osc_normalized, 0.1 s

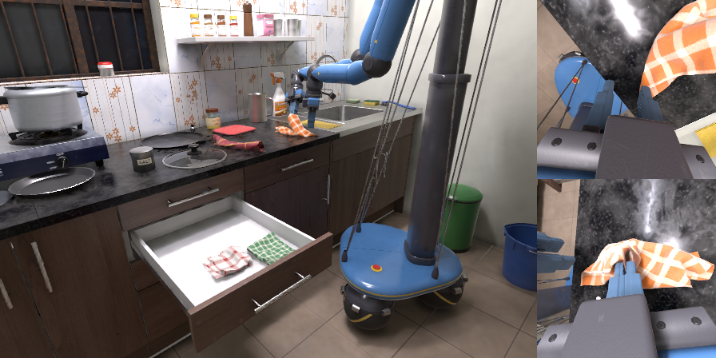R 504 -178 891, 3 62 -78, 89 -37 -26, 2. L 406 -74 867, 8 0 -100, 15 -99 2, 34. Base. Camera 267 1377 1182, 22 -90 -37, -97 -22 -4

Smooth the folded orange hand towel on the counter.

[0.000, -0.005, -0.007, 0.000, 0.000, 0.000, 0.96, -0.006, -0.029, -0.015, -0.005, 0.009, 0.101, 0.29, 0.000, 0.000, 0.000]
